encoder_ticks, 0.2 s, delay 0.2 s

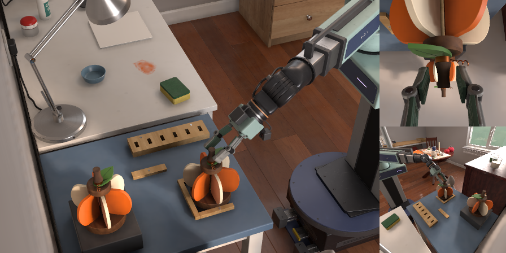R joints -31 91 46 48 -28 -45 37, 707 304 161, 80 9 -60, -11 99 0, 38. Torso joints 615. Base. Camera 1128 1289 1217, -25 -70 -67, -94 34 -1
1697,3088,46,48,1724,1540,2465,38,615,0,0,2048

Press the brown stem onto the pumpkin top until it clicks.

1686,3135,38,40,1735,1492,2448,78,615,0,0,2048
